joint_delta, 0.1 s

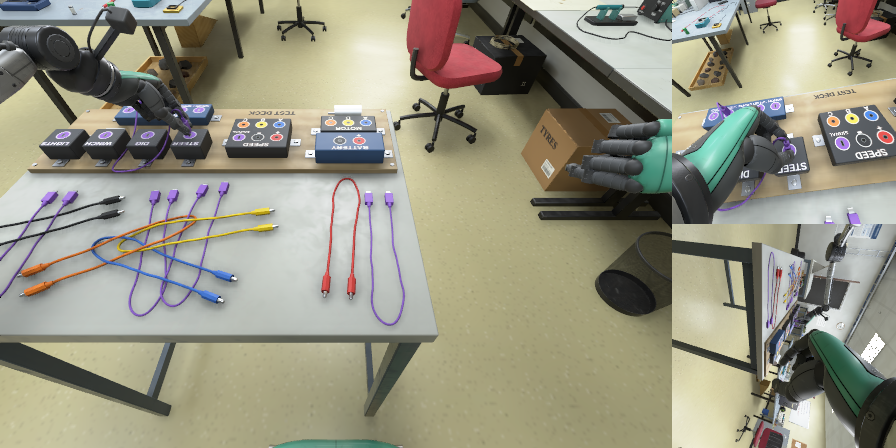R joints 126 103 -115 112 139 -54 -132, 483 -343 134, 80 21 -56, -26 97 0, 12, tips 15 27 124, 15 66 125, 7 43 74, -10 40 66, -21 39 60. L joints 79 51 -59 70 78 -59 35, 686 297 68, 0 -45 -89, -97 -21 10, 1, tips 15 -35 124, 17 -58 126, 7 -45 62, -10 -43 56, -22 -42 51. Torso joints 197. Base. Head 0 40. Camera 161 -1 399, 64 0 -77, 0 -100 0

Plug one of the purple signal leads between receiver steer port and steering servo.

R500498500500499501502500t500500500i500500500m499500500r500499500l500500500 L493502498501496507499499t500480492i502518493m500500501r500500500l500500500 B500500500 E501500
